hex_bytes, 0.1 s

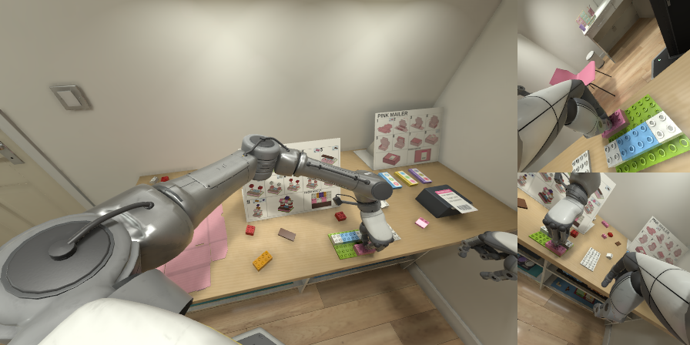R 574 496 192, 0 100 0, -15 0 99, 22, tips 14 24 134, 16 77 136, 7 47 80, -10 43 71. L 373 594 290, 19 98 4, -23 0 97, 0, tips 17 -44 134, 18 -53 135, 7 -47 71, -11 -44 62. Base. Head 29 41. Camera 638, 0 66 75, 100 0 0

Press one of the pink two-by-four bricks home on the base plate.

8077FC7FA800800800C818008008008008008008008008008008008008067FD7FA800800800FFF800800800800800800800800800800800800800800800800800
